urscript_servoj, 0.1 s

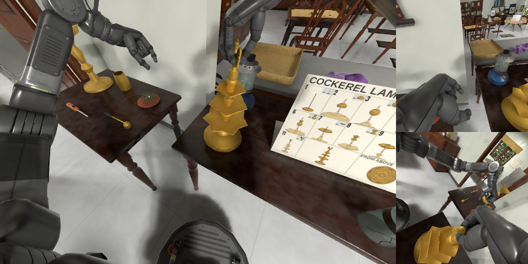R joints 122 14 -78 57 126 -90 -45, 535 1 349, -1 -1 -100, -14 99 -1, 5, tips 16 37 124, 16 54 125, 4 59 124, -13 61 120, -28 55 109. L joints 91 51 -42 79 86 -84 29, 611 294 294, -3 -50 -87, -100 7 0, 24, tips 15 -19 125, 15 -74 126, 6 -43 74, -10 -41 66, -21 -39 59. Torso joints 167. Base. Camera 167 19 500, 61 16 -78, 21 -98 -4
servoj([2.1209, 0.2484, -1.3586, 0.9895, 2.2069, -1.5768, -0.7818]) # right
rq_move(242) # right
set_thumb([0.016, 0.037, 0.124]) # right
set_index([0.016, 0.054, 0.125]) # right
set_middle([0.004, 0.059, 0.124]) # right
set_ring([-0.013, 0.061, 0.120]) # right
set_little([-0.028, 0.055, 0.109]) # right
servoj([1.5930, 0.8924, -0.7286, 1.3708, 1.5043, -1.4586, 0.5086]) # left
rq_move(190) # left
set_thumb([0.015, -0.019, 0.125]) # left
set_index([0.015, -0.074, 0.126]) # left
set_middle([0.006, -0.043, 0.074]) # left
set_ring([-0.010, -0.041, 0.066]) # left
set_little([-0.021, -0.039, 0.059]) # left
set_torso([0.167])
set_base([0.000, 0.000, 0.0000])

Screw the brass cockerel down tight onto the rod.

servoj([2.1434, 0.3221, -1.3957, 1.1391, 2.1262, -1.4220, -0.5121]) # right
rq_move(254) # right
set_thumb([0.018, 0.066, 0.109]) # right
set_index([0.020, 0.035, 0.116]) # right
set_middle([0.004, 0.051, 0.121]) # right
set_ring([-0.012, 0.059, 0.120]) # right
set_little([-0.028, 0.054, 0.109]) # right
servoj([1.5949, 0.8880, -0.7306, 1.3645, 1.5020, -1.4587, 0.5063]) # left
set_index([0.015, -0.073, 0.126]) # left
set_middle([0.007, -0.044, 0.073]) # left
set_base([0.000, 0.000, -0.0004])
